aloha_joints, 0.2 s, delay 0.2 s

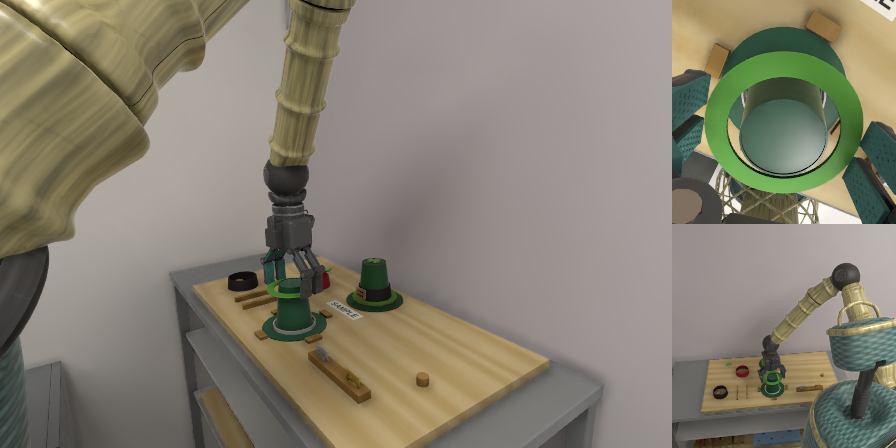R joints 137 12 27 115 -46 -38 70, 653 -79 105, -1 0 -100, -29 -96 0, 106. Torso joints 621. Base. Camera 15 -531 411, 86 46 -22, 47 -88 -3
[2.387, 0.213, 0.473, 2.003, -0.808, -0.667, 1.217, 0.95, 0.621, 0.000, 0.000, 0.000]

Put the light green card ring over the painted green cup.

[2.300, 0.163, 0.428, 1.994, -0.867, -0.561, 1.266, 0.92, 0.621, 0.000, 0.000, 0.000]
